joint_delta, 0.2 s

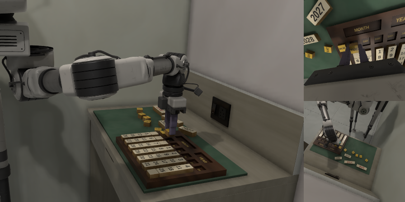R joints 74 103 -86 116 103 -87 41, 662 -115 66, 0 0 -100, 1 -100 0, 24. Torso joints 521. Camera 240 -971 437, 36 89 -28, 93 -36 5

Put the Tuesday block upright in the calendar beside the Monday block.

R500495494502493503501491
